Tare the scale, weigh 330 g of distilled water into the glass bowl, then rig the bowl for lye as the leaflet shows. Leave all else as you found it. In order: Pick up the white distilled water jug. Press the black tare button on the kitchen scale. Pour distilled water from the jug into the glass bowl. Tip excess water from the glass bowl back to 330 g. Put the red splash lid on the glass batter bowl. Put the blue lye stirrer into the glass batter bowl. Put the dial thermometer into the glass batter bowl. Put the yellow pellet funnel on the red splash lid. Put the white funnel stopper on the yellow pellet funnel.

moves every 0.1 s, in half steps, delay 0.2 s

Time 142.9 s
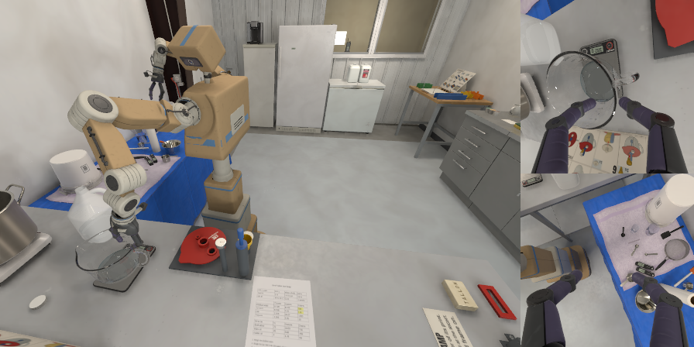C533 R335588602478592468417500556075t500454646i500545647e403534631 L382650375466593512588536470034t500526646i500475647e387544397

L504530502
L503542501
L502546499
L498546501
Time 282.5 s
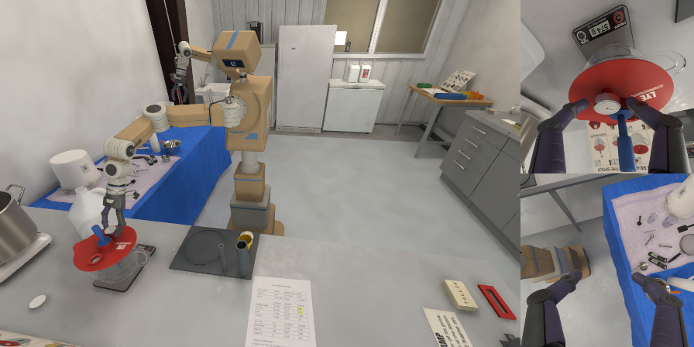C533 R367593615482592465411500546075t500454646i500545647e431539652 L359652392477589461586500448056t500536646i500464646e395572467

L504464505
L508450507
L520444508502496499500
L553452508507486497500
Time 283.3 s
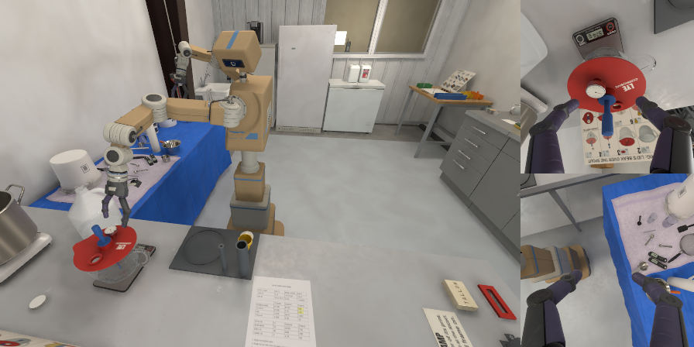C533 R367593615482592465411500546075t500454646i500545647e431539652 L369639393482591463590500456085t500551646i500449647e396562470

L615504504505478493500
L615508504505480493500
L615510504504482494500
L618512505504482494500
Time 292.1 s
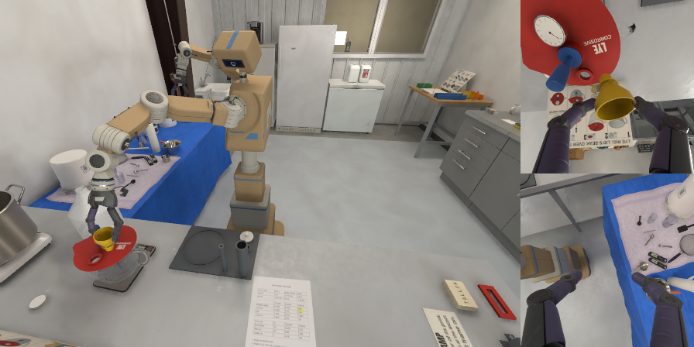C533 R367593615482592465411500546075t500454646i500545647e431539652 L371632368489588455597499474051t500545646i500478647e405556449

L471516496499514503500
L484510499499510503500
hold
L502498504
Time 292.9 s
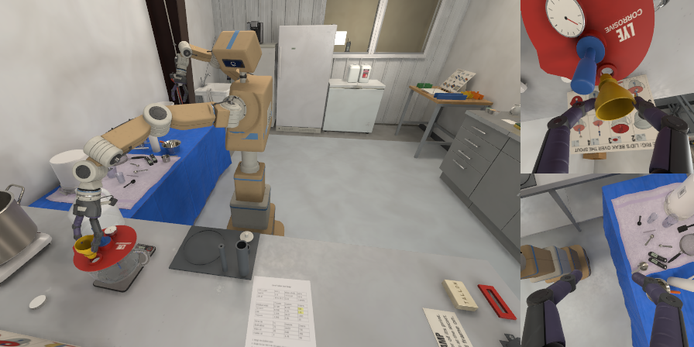C533 R367593615482592465411500546075t500454646i500545647e431539652 L358638366481588457591500459051t500545646i500478647e408565440

hold
L506496504
hold
L504496505
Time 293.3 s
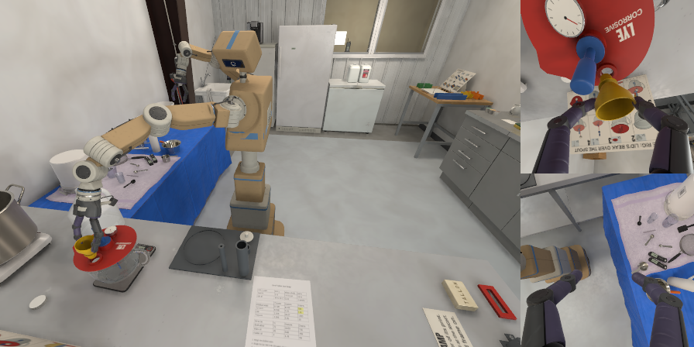C533 R367593615482592465411500546075t500454646i500545647e431539652 L358638365481588457591500459051t500545646i500478647e408565440

hold
L504496505
hold
L504496505499500498500
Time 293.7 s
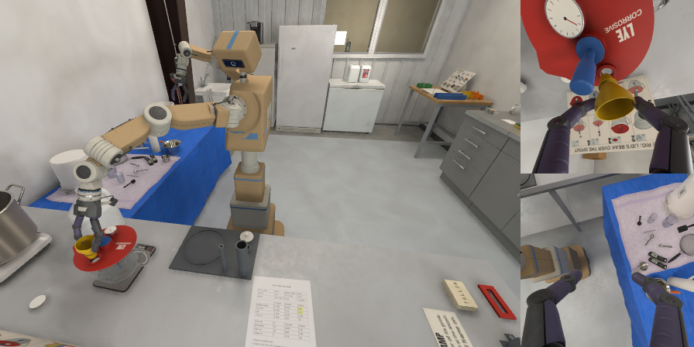C533 R367593615482592465411500546075t500454646i500545647e431539652 L359638365480588457591500459051t500545646i500478647e408565440

L503498505498502496500
L500500504498502492500
L498500505497504488500
L498498505493504486500
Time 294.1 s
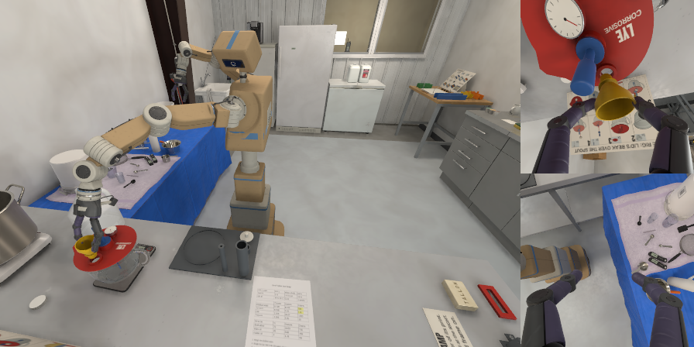C533 R367593615482592465411500546075t500454646i500545647e431539652 L359638366481588456591499459051t500545646i500478647e408565440

L496500506493504486500
L496500506494504487500
L501500506496504487500
L501498506496504491500
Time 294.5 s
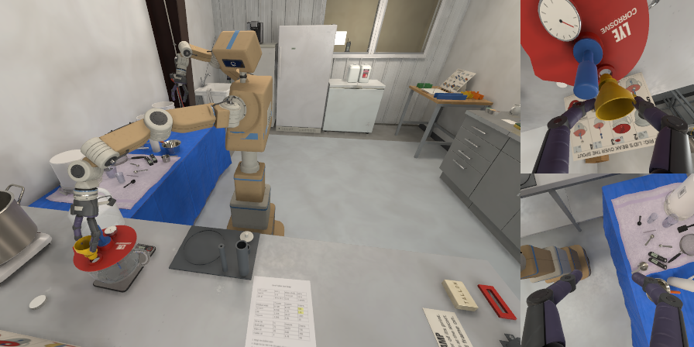C533 R367593615482592465411500546075t500454646i500545647e431539652 L357639366489588454589488456051t500545646i500478647e409569438

L503496505497502495500
hold
Li500520493
hold
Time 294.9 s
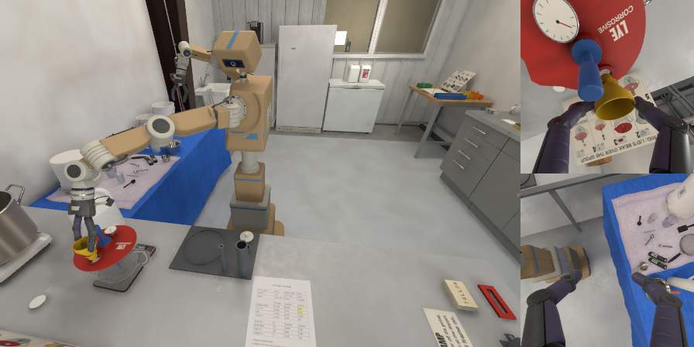C533 R367593615482592465411500546075t500454646i500545647e431539652 L356639366494587452587481455051t500545646i500478647e410574436

hold
hold
hold
L508494507
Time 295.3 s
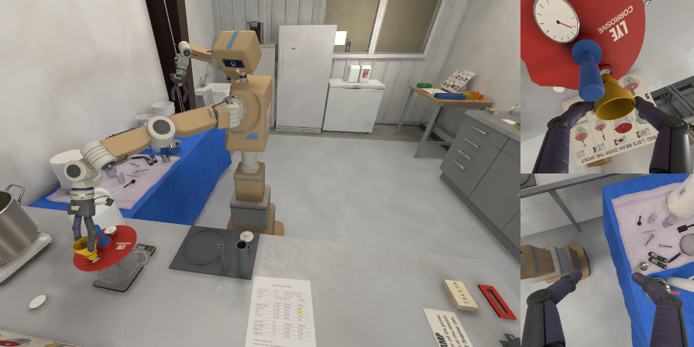C533 R367593615482592465411500546075t500454646i500545647e431539652 L356639366494587452587481455051t500545646i500478647e410574436

hold
hold
hold
hold
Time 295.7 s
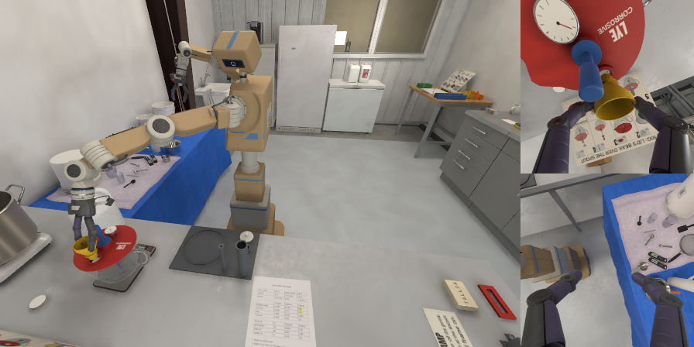C533 R367593615482592465411500546075t500454646i500545647e431539652 L356639366494587451587481455051t500545646i500478647e410573436

L507500505
L507504505
L507506505
L506506504
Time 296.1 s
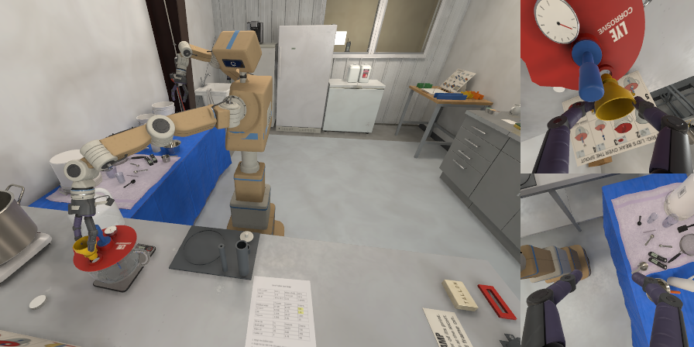C533 R367593615482592465411500546075t500454646i500545647e431539652 L356640366494587452587481455051t500545646i500478647e410574436

L506506504
L507506505
L507506505
L507506505
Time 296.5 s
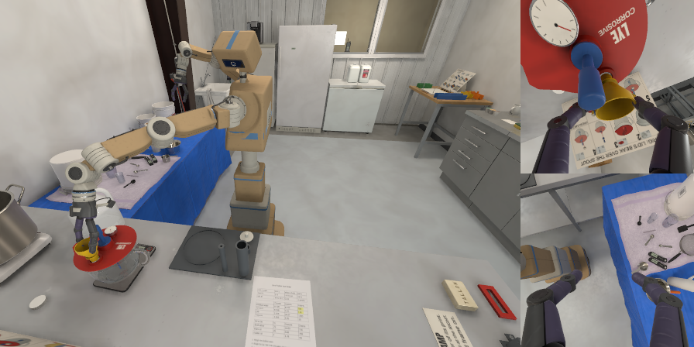C533 R367593615482592465411500546075t500454646i500545647e431539652 L356642366494587452587481455051t500545646i500478647e410575436

L506506504
L506506504e495506504
L507506505e499506507
L505504506e499508503
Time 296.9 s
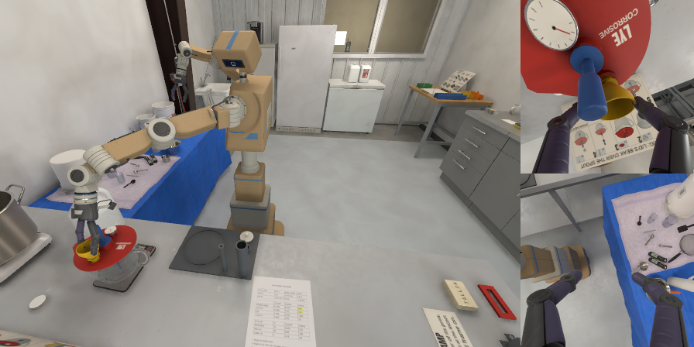C533 R367593615482592465411500546075t500454646i500545647e431539652 L356644366494587451587481455051t500545646i500478647e410577436

L505506506
L507506505
L507506505
L506506504
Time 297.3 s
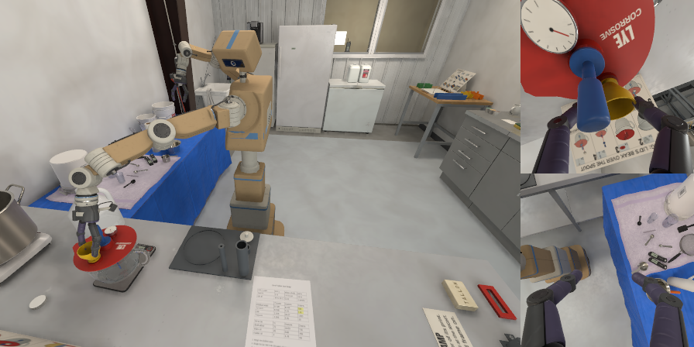C533 R367593615482592465411500546075t500454646i500545647e431539652 L356646366494587452587481455051t500545646i500478647e410577437

L507494505
Li500519494
hold
hold
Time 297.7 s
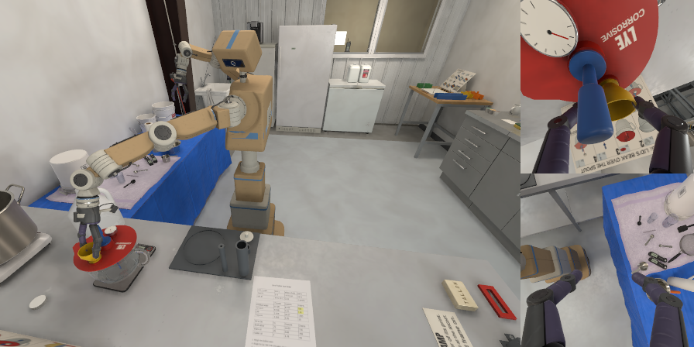C533 R367593615482592465411500546075t500454646i500545647e431539652 L357648366494587451587481455050t500545646i500479646e410579437

hold
hold
Lt500487499i500517495
Lt500494500i500508498
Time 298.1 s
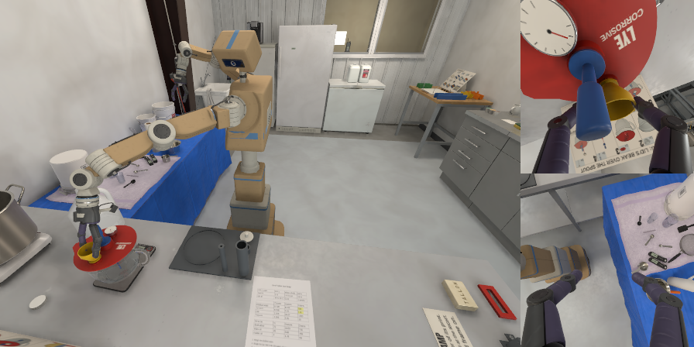C533 R367593615482592465411500546075t500454646i500545647e431539652 L357647366494587452587481455050t500545646i500478647e410578437

Lt500501500i500499500
Lt500503500i500498500
Lt500505500i500496500
Lt500513500i500479499
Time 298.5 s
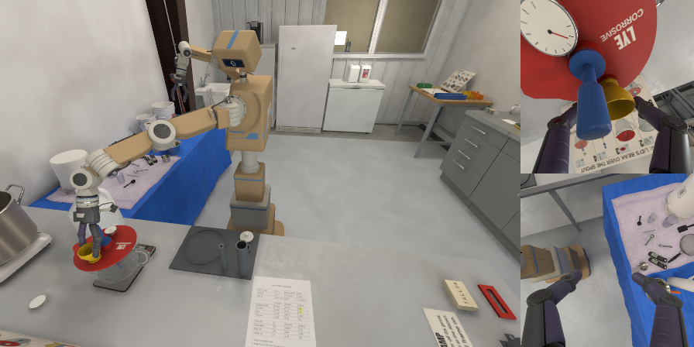C533 R367593615482592465411500546075t500454646i500545647e431539652 L357647366494587452587481455052t500545646i500477647e410578437

Lt500514500i500473499
Lt500507500i500479499
Lt500498500
Lt500493500
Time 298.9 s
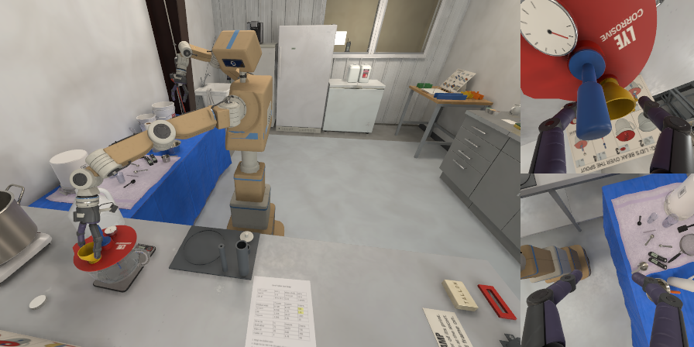C533 R367593615482592465411500546075t500454646i500545647e431539652 L357647366494587452587481455082t500558646i500460647e410578437

Lt500492500i500499500
hold
hold
hold
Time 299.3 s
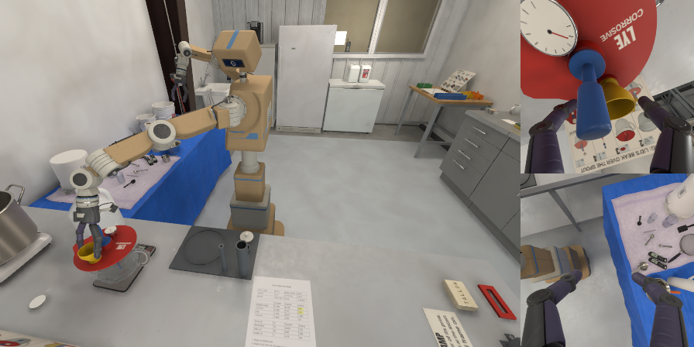C533 R367593615482592465411500546075t500454646i500545647e431539652 L357647366494587452587481455087t500554646i500450646e410578437

L509496505
L511494504
L511494504
L509494505
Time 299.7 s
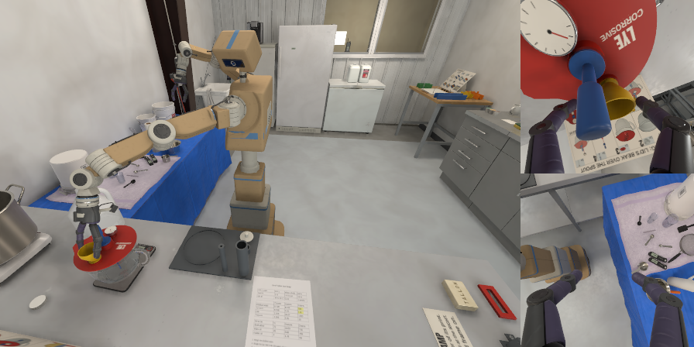C533 R367593615482592465411500546075t500454646i500545647e431539652 L357647366494587452587481455085t500551646i500449646e410578437

L508494503
L508494503
hold
hold
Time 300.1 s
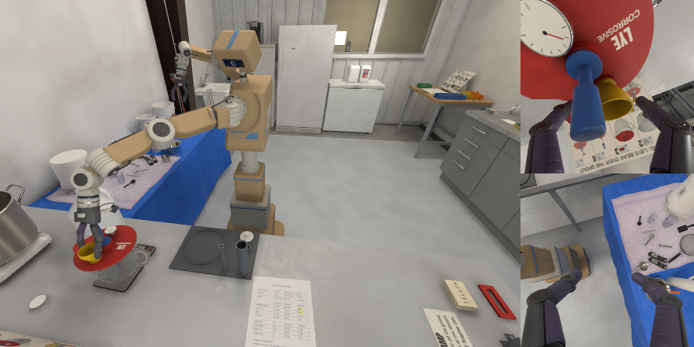C533 R367593615482592465411500546075t500454646i500545647e431539652 L357647366494587452587481455085t500551646i500449646e410577437

L505490506
L506482508
L508472512
L511464513
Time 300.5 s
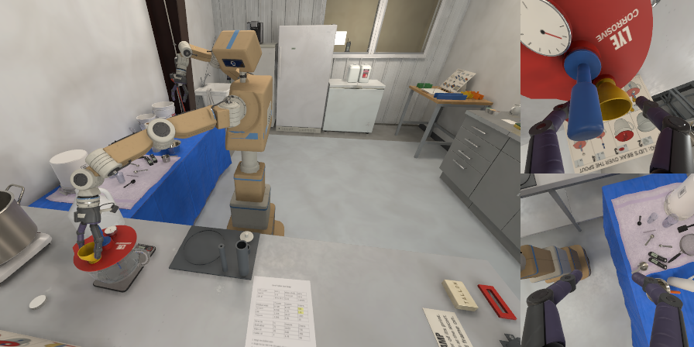C533 R367593615482592465411500546075t500454646i500545647e431539652 L358647366494587452587481455085t500551646i500449646e410576437

L511450514
L518438514
L539424512509496505500
L566418508516494510500
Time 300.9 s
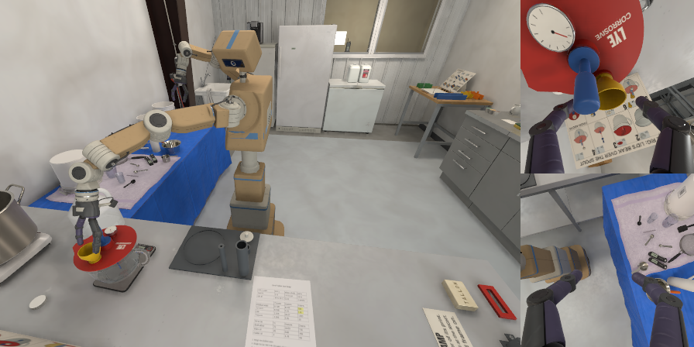C533 R367593615482592465411500546075t500454646i500545647e431539652 L358640367494587451587481455085t500551646i500449646e407569441

L590428507520492513500
L605446511520492513500
L610472516516492510500
L614490520515490508500
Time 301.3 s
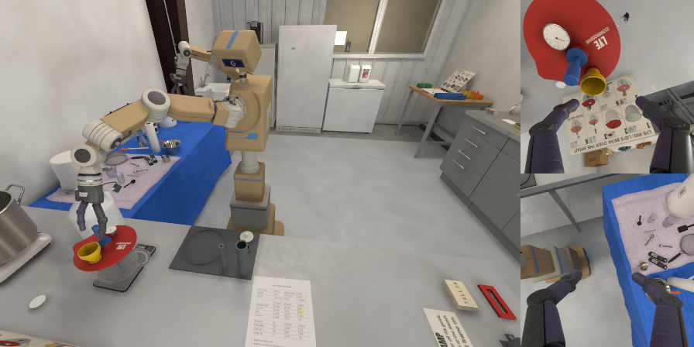C533 R367593615482592465411500546075t500454646i500545647e431539653 L369625368489590459589491456085t500551646i500449646e408551445

L614506525514490506500
L613516527513490505500e511484499
L612526530511490504500
L608532530508490503500
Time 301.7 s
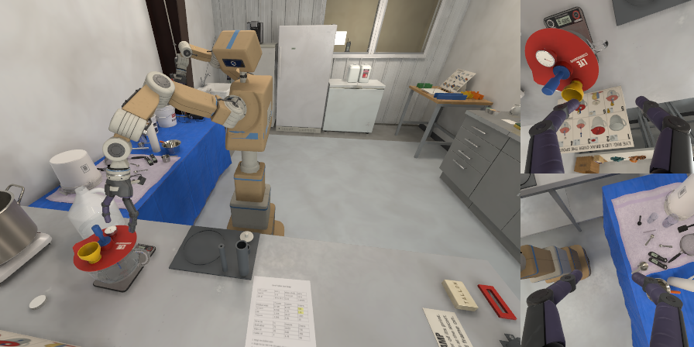C533 R367593615482592465411500546075t500454646i500545647e431539652 L391623372485593468592502462085t500551646i500449646e413540447

L605538533507490501500
L603542534505490502500
L600546536504490500500
L601550538504490500500
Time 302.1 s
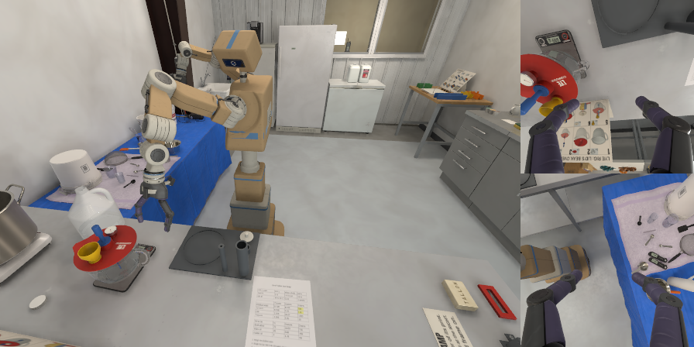C533 R367593615482592465411500546075t500454646i500545647e431539652 L413630378484595472595507468085t500551646i500449646e415539445

L597550540504490498500
L593550540502490499500
L590552543499490498500
L589556546499490498500
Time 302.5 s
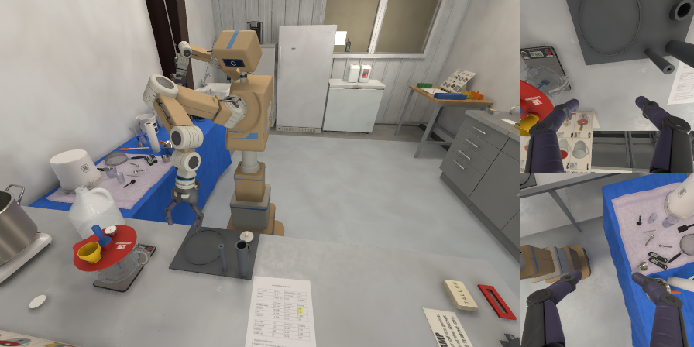C533 R367593615482592465411500546075t500454646i500545647e431539652 L433640385485595473597508475085t500551646i500449646e418542439

L585556548499488498500
L587558551499488498500
L583558553496486497500
L580558555496486495500
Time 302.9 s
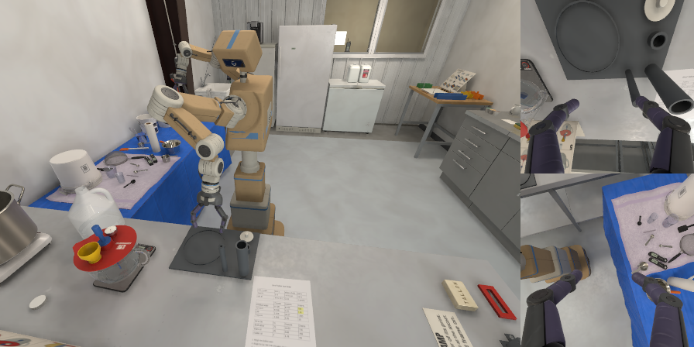C533 R367593615482592465411500546075t500454646i500545647e431539652 L451652394488595472598507482085t500551646i500449646e424549429

L578558560493486495500
L573558567491484495500
L567556574488482494500
L555552573488482494500
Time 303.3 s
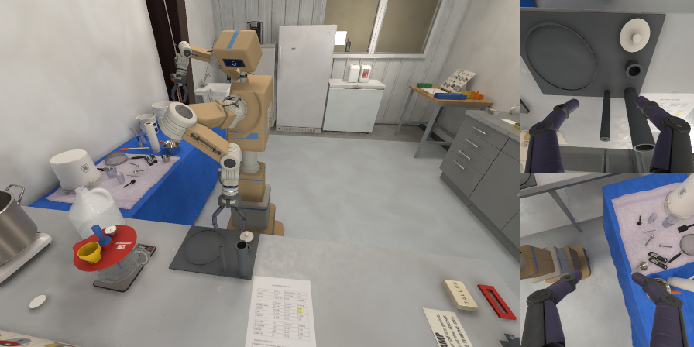C533 R367593615482592465411500546075t500454646i500545647e431539652 L468665404493594468600504492085t500551646i500449646e437560418

L544540563491486495500
L526526545492490497500
L514510524495494498500
hold
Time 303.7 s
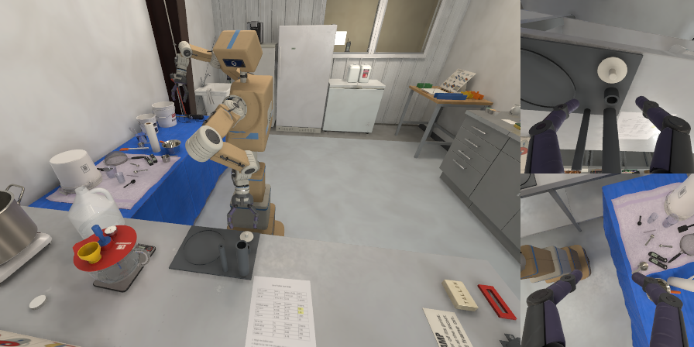C533 R367593615482592465411500546075t500454646i500545647e431539652 L479676418501592461600501503085t500551646i500449646e456576410

hold
hold
hold
hold
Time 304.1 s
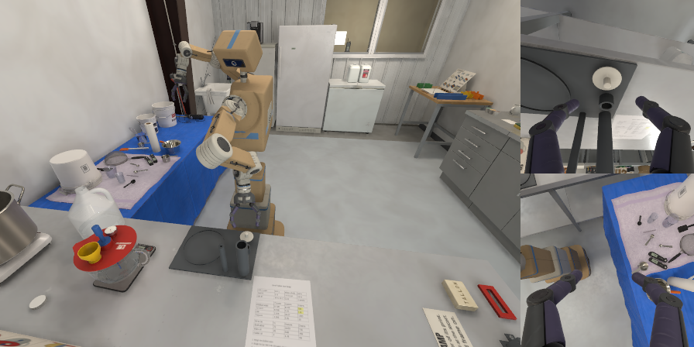C533 R367593615482592465411500546075t500454646i500545647e431539652 L481678421503591458600500506085t500551646i500449646e461581410

hold
hold
L500498500
hold
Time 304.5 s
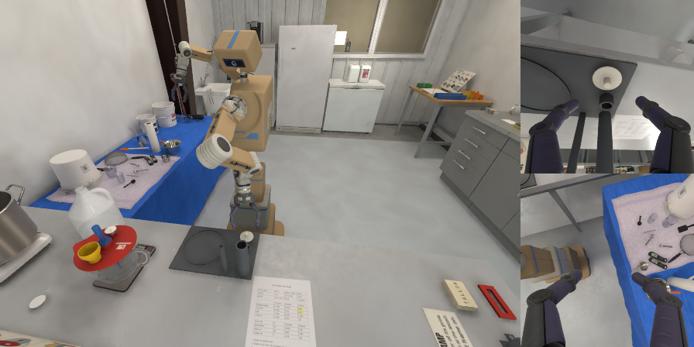C533 R367593615482592465411500546075t500454646i500545647e431539652 L481678421503591458600500506085t500551646i500449646e462581410

hold
hold
L503506501t500498500i500505500
L504516500
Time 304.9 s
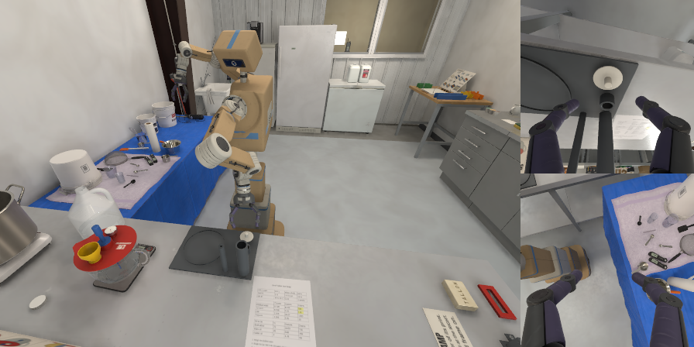C533 R367593615482592465411500546075t500454646i500545647e431539652 L481678420503591458600500506085t500551646i500449646e461580410

L504530498503500501500t500498500i500505500
L505540496t500497500i500505500
L503540496t500497500i500505500
L504534500t500497500i500505500
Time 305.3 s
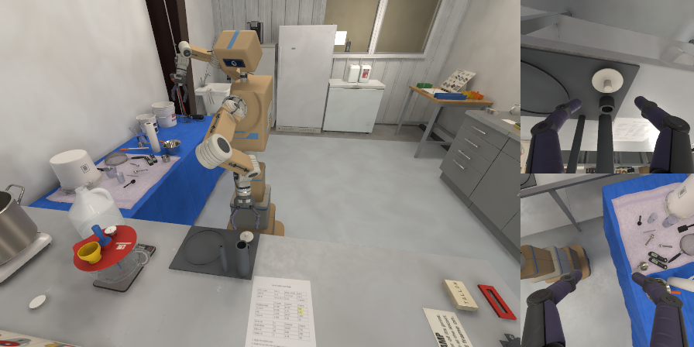C533 R367593615482592465411500546075t500454646i500545647e431539652 L481682420502591459600500506079t500549646i500454646e461581410

L504522503t500497500i500505500
L504514503t500497500i500505500
Lt500497500i500505500
Lt500495500i500505500
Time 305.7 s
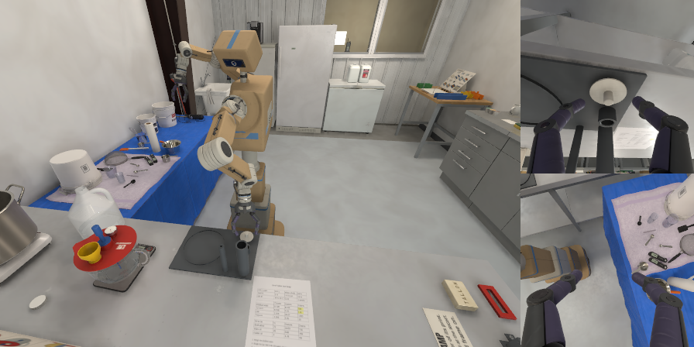C533 R367593615482592465411500546075t500454646i500545647e431539652 L481690419502591459600500506070t500546646i500460646e462584410

Lt500495500i500505500
Lt500495500i500505500
Lt500495500i500505500
Lt500495500i500505500
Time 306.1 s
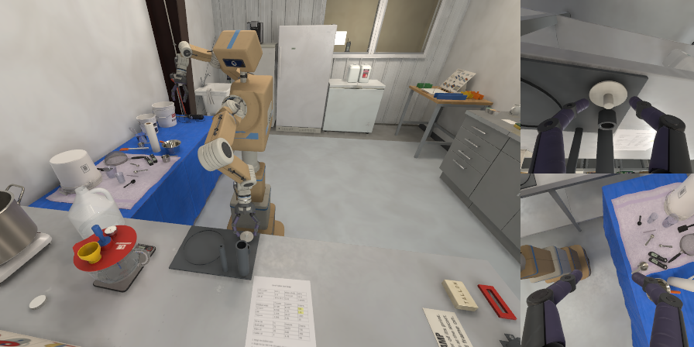C533 R367593615482592465411500546075t500454646i500545647e431539652 L481690419502591460600500506059t500540646i500465646e462584410

Lt500495500i500505500
Lt500495500i500505500
Lt500495500i500505500
Lt500495500i500505500
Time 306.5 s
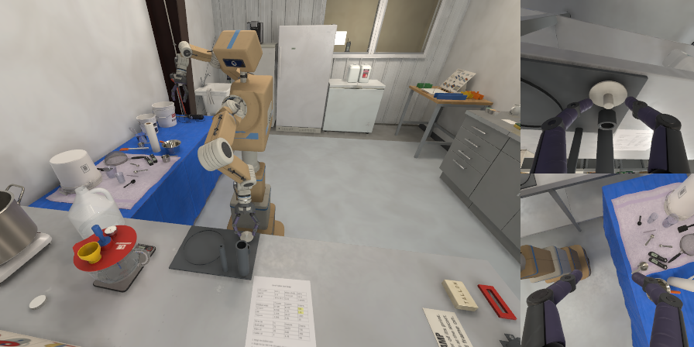C533 R367593615482592465411500546075t500454646i500545647e431539652 L481690419502591460600500506047t500534646i500471647e462584410

Lt500495500i500505500
Lt500495500i500505500
Lt500495500i500505500
Lt500495500i500505500
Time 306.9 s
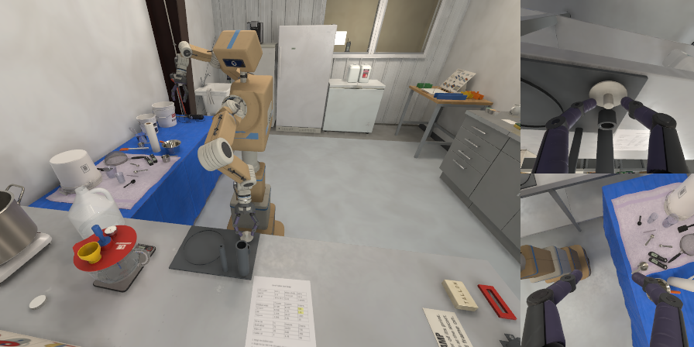C533 R367593615482592465411500546075t500454646i500545647e431539652 L481690419502591460600500506034t500528646i500477647e462584410

Lt500495500i500505500
Lt500495500i500505500
Lt500495500i500505500
Lt500495500i500505500
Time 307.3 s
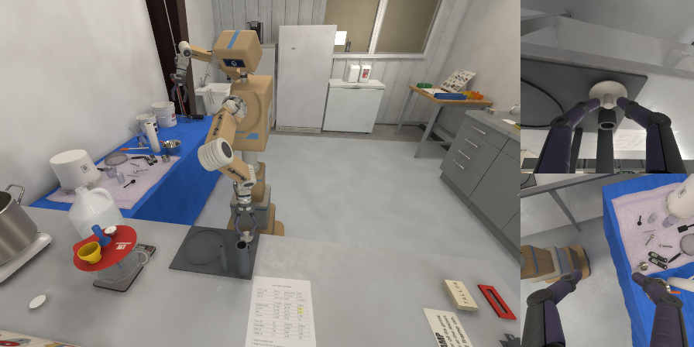C533 R367593615482592465411500546075t500454646i500545647e431539652 L481690419502591460600500506022t500521646i500483647e462584410

Lt500495500i500505500
Lt500499499i500502499
Lt500493497i500510495
Lt500487494i500519491
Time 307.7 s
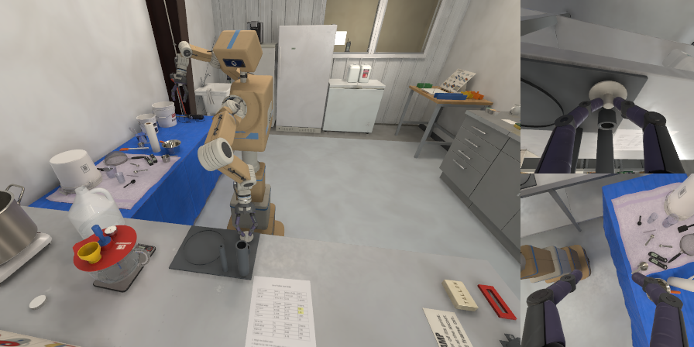C533 R367593615482592465411500546075t500454646i500545647e431539652 L481690419502591460600500506013t500516647i500487647e462584410

Lt500484493i500523489
hold
Li500522489
L504490503
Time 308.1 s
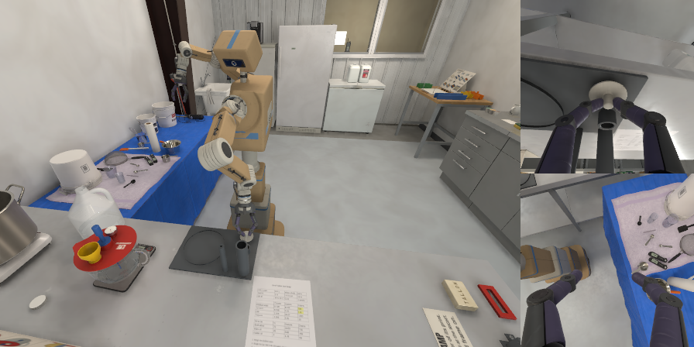C533 R367593615482592465411500546075t500454646i500545647e431539652 L481690419502591460600500506010t500515645i500489646e462584410

L503480501
L496464491500506500500
L485448478498512501500
L466438457498520501500
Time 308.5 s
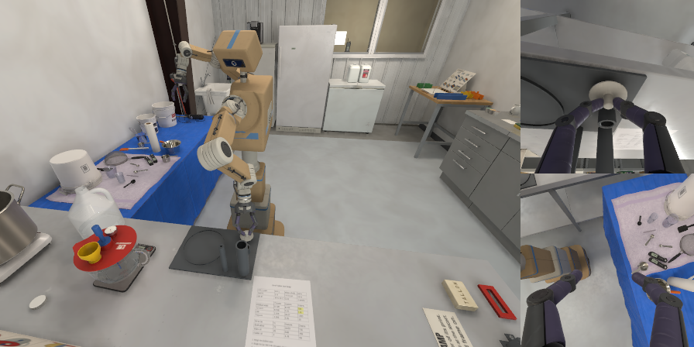C533 R367593615482592465411500546075t500454646i500545647e431539652 L481689419502591460600500506010t500515645i500489646e462583410

L449434440498528501500
L437436435500528500500
L432436437500526500500
L428436439500524500500
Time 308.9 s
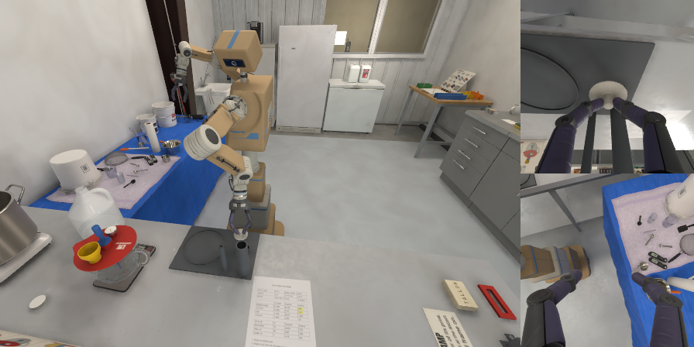C533 R367593615482592465411500546075t500454646i500545647e431539652 L474677410497591459600500492010t500515645i500489646e451571411

L423436442498522501500
L422438445498520501500
L418438446500520500500
L417442449500518500500
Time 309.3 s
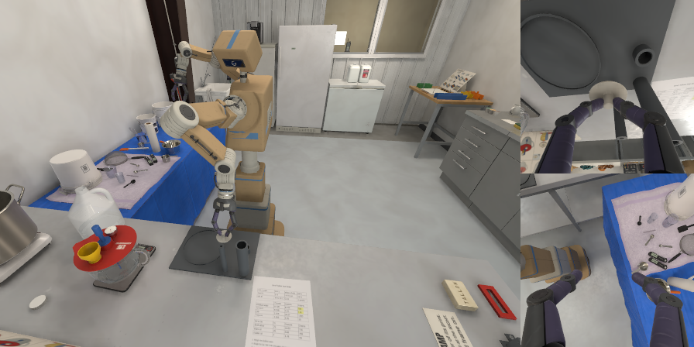C533 R367593615482592465411500546075t500454646i500545647e431539652 L458665398490591460597500475010t500515645i500489646e434555420

L412444452500516500500
L411444454498516501500
L410446457498516501500
L409448455498514501500
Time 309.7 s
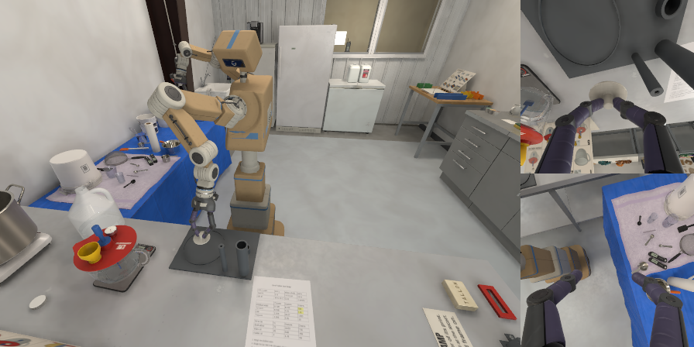C533 R367593615482592465411500546075t500454646i500545647e431539652 L440653387485591462593500463010t500515645i500489646e423545432

L408450458500512500500
L406452461501512502500
L404454462499512503500
L400456464498512501500
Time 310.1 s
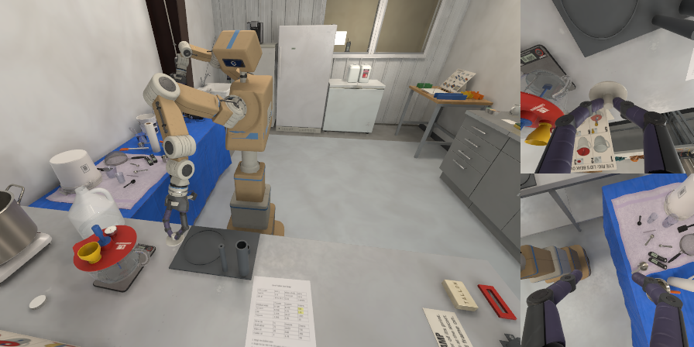C533 R367593615482592465411500546075t500454646i500545647e431539652 L420643378481591463589499454010t500515645i500489646e418540439

L400460468498512501500
L394464469498510501500
L395470471498510501500
L394478478499510503500
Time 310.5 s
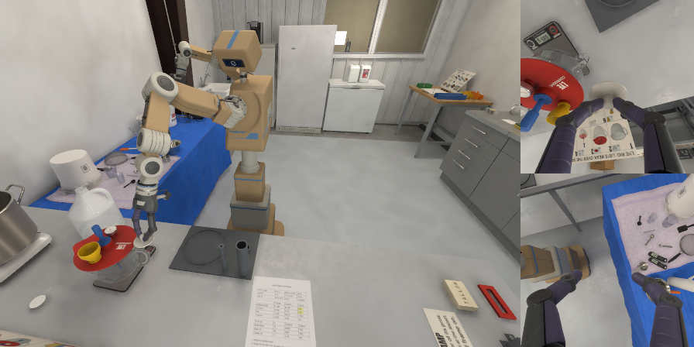C533 R367593615482592465411500546075t500454646i500545647e431539652 L399635370478591465584500446010t500515645i500489646e417540442

L394484483499508503500
L402496490499506503500
L416504496498504501500
L433512504
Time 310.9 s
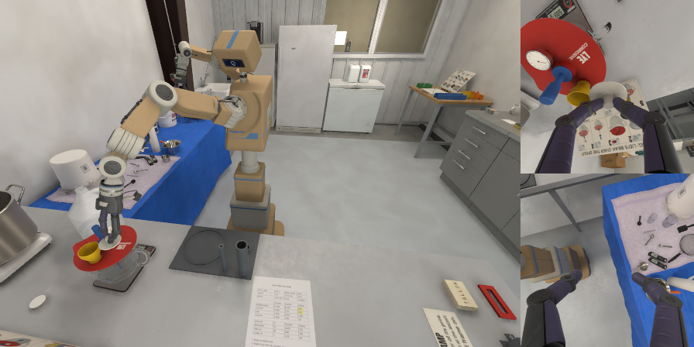C533 R367593615482592465411500546075t500454646i500545647e431539652 L376631365476591467581500441010t500515645i500489646e416547438

L451514508499502503500
L470512508
L483508506
L495502504
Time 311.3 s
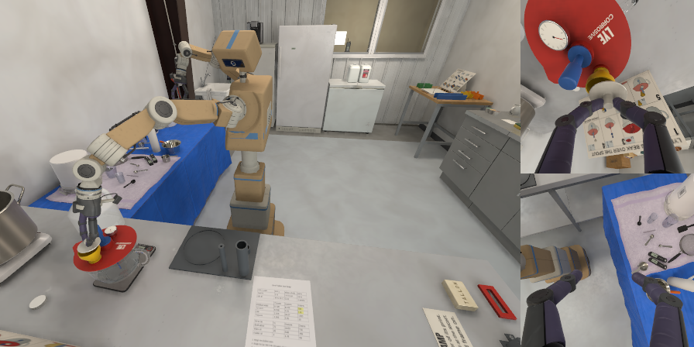C533 R367593615482592465411500546075t500454646i500545647e431539652 L361634365476591467580499440010t500515645i500489646e415557434

hold
hold
hold
hold
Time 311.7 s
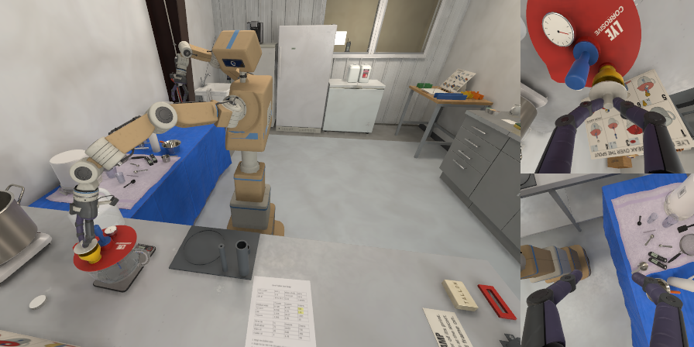C533 R367593615482592465411500546075t500454646i500545647e431539653 L359635365475591467580500439010t500515645i500489646e415560433

L505496506
hold
hold
hold
